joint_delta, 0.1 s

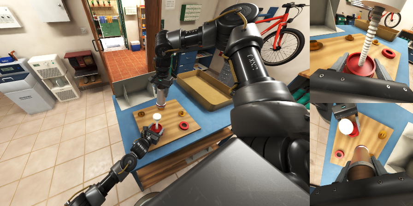R joints 122 36 -128 97 -69 23 -153, 548 -335 1102, 0 0 -100, 87 49 0, 58. L joints 29 -5 -74 77 4 -19 -153, 472 -265 888, 49 -84 -25, -86 -50 0, 73. Torso joints 806. Base. Camera 122 -42 1507, 63 -36 -69, -50 -87 0

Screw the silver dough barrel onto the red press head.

R542481506557506527374490 L500500500501500498500490 B500500500
